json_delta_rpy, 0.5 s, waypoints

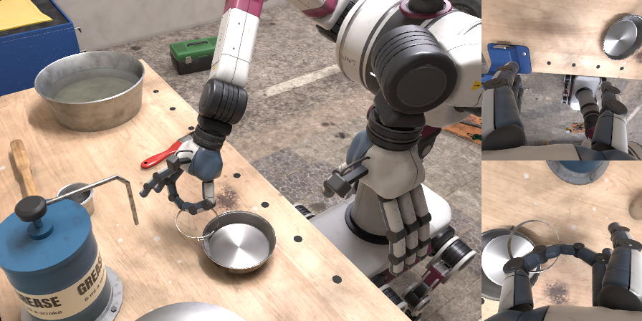R 683 -27 89, 48 6 -88, 38 -91 15, 0, tips 0 -10 129, 23 78 145, 0 3 131, -23 77 145. L 543 294 267, 0 0 -100, 0 -100 0, 126, tips 0 76 145, 23 -74 147, 0 -74 147, -23 -74 147. Camera 909 526 708, -42 -64 -64, -84 55 1

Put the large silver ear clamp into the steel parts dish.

{"right": {"position": {"x": -55.0, "y": 65.3, "z": -0.4}, "rotation": {"roll": -2.9, "pitch": 0.5, "yaw": 11.6}, "thumb": {"thumb_x": 0.0, "thumb_y": 10.8, "thumb_z": -5.9}, "index": {"index_x": 0.0, "index_y": -4.0, "index_z": 2.1}, "middle": {"middle_x": 0.0, "middle_y": -16.8, "middle_z": -12.8}, "ring": {"ring_x": 0.0, "ring_y": -3.5, "ring_z": 1.6}}, "left": {"position": {"x": -0.6, "y": 0.2, "z": 0.2}, "rotation": {"roll": 0.0, "pitch": -0.1, "yaw": 0.0}}}
